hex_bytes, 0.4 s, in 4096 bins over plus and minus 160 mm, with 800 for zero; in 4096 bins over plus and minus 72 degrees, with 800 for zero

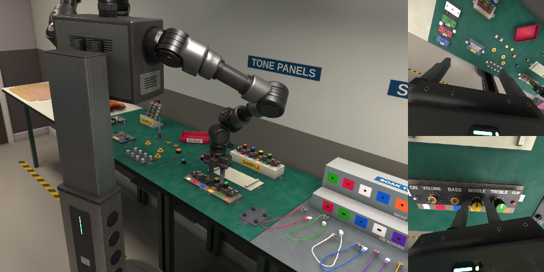R 76 723 1277, 0 100 0, 88 0 -48, 37. L -431 257 1892, 0 100 0, 88 0 -47, 110. Base. Camera 778, 1 38 93, 100 -3 0

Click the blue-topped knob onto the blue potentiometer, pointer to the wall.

8048047DC8038017F8AAC800800800800800800000800800800
